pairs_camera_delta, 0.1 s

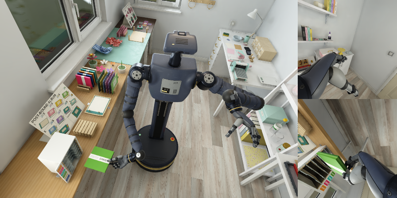R -277 434 1148, -93 -1 -38, -31 61 73, 10, tips 16 34 124, 24 60 125, 7 58 125, -10 42 56, -22 42 51. L 434 192 779, -35 93 -10, -86 -28 44, 96, tips 15 12 123, 21 -106 124, 4 -106 125, -13 -107 122, -28 -104 102. Base. Camera 1263, 8 -67 -74

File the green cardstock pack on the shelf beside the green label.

R: position x=+1 y=-3 z=+0 rotation rx=-0.1 ry=-0.2 rz=+0.2 grip=-10 thumb thumb_x=-1 thumb_y=+17 thumb_z=-6 index index_x=-2 index_y=-9 index_z=-3 middle middle_x=-1 middle_y=-7 middle_z=-3 ring ring_x=+0 ring_y=+0 ring_z=+0 little little_x=+1 little_y=-1 little_z=+0 | L: position x=+1 y=-4 z=+1 rotation rx=-0.2 ry=+0.0 rz=+0.0 | base forward=+20 left=+0 turn_left=-0.2
